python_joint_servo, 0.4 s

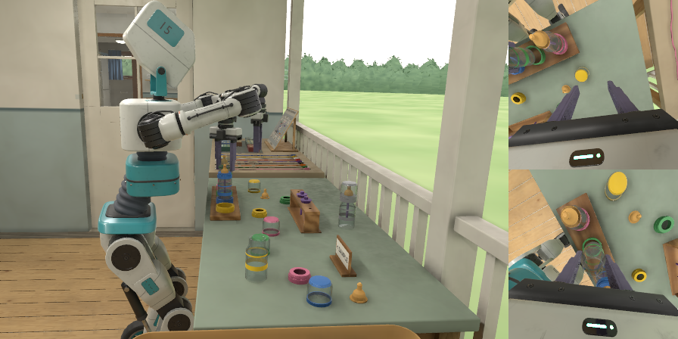R joints 108 7 -93 105 -73 85 49, 333 39 141, 0 0 -100, 73 -68 0, 55. L joints 101 35 -84 84 98 -103 -153, 509 189 192, 0 0 -100, 41 91 0, 70. Torso joints 327. Base. Camera 24 -1574 493, 25 94 -21, 97 -25 2
right.servo_j([1.889, 0.127, -1.631, 1.828, -1.271, 1.476, 0.855])
right.gripper.move(0.055)
left.servo_j([1.763, 0.611, -1.463, 1.473, 1.709, -1.801, -2.672])
left.gripper.move(0.070)
torso.move(0.327)
base.move(0.000, 0.000, 0.000)

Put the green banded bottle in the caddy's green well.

right.servo_j([1.859, 0.122, -1.660, 1.836, -1.304, 1.448, 0.859])
right.gripper.move(0.045)
